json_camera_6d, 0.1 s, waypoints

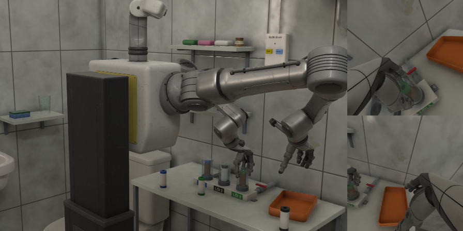R 421 180 1542, -22 85 49, 79 -14 60, 104, tips 9 -10 133, 25 112 135, 7 113 135, -11 113 131. L 291 242 1794, -1 98 19, -75 12 -66, 43, tips 14 -20 134, 26 -79 135, 6 -79 135, -11 -72 131. Base. Camera 1458, 1 -98 -19
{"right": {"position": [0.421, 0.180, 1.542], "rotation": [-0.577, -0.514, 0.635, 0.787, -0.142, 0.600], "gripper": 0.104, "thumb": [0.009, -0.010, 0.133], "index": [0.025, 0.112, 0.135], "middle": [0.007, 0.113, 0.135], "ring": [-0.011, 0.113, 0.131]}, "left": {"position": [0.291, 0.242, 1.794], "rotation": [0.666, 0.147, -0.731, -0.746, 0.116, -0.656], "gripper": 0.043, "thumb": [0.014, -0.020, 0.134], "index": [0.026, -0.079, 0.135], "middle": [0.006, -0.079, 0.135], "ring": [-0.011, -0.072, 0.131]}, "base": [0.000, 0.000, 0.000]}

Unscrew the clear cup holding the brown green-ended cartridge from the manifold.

{"right": {"position": [0.421, 0.179, 1.543], "rotation": [-0.573, -0.518, 0.635, 0.790, -0.144, 0.596], "gripper": 0.104, "thumb": [0.009, -0.010, 0.133], "index": [0.025, 0.112, 0.135], "middle": [0.007, 0.113, 0.135], "ring": [-0.011, 0.113, 0.131]}, "left": {"position": [0.292, 0.241, 1.793], "rotation": [0.990, 0.038, -0.136, -0.140, 0.186, -0.973], "gripper": 0.029, "thumb": [0.014, -0.040, 0.130], "index": [0.024, -0.067, 0.133], "middle": [0.006, -0.072, 0.134], "ring": [-0.011, -0.072, 0.131]}, "base": [0.000, 0.000, 0.000]}
